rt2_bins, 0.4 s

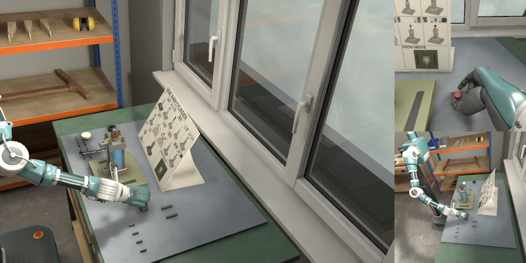R 537 -395 822, 21 54 -81, 93 -36 0, 17, tips 15 25 125, 15 69 127, 6 44 74, -10 40 66, -22 39 59. Base. Camera 205 -1514 1920, 37 74 -56, 91 -41 6

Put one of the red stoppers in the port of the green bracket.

0 128 128 124 127 129 128 209 128 128 128 128 128 128 128 128 128 128 128 128 128 128 128 128 128 128
